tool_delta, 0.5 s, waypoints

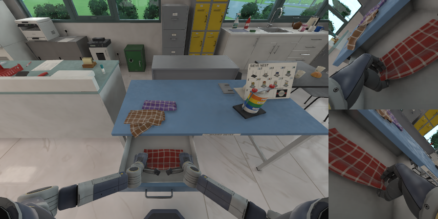R 110 778 309, 0 99 10, 0 -10 99, 33, tips 15 23 124, 21 71 125, 4 71 126, -12 71 122, -28 74 110. L -120 777 309, 0 99 11, 0 11 -99, 34, tips 15 -22 124, 21 -71 125, 4 -71 125, -13 -72 122, -27 -74 109. Base. Head 0 44. Camera 1479, 0 70 72, 100 0 0

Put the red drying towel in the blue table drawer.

R500488496508500500514t500492500i500508500m500508500r500508500l500508500 L500512496492500500514t500508500i500492500m500493500r500492500l500492500 B500500500
